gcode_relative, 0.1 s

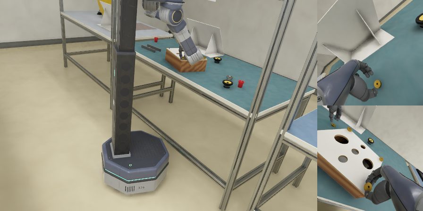R 350 156 935, -1 0 -100, 97 22 -1, 17, tips 13 29 125, 24 62 126, 6 61 125, -10 43 56, -22 41 51. L 543 595 877, 0 0 -100, -91 -42 0, 38, tips 15 -20 125, 24 -73 126, 6 -73 125, -10 -40 66, -21 -39 59. Base. Camera -398 -1528 1502, 30 83 -48, 95 -28 10

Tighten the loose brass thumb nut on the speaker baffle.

T1 G91 G1 X0.0 Y0.0 Z0.0 A0.1 B0.0 C-7.0 S2.3
T2 G91 G1 X0.0 Y0.0 Z0.0 A0.0 B0.0 C0.0 S38.2
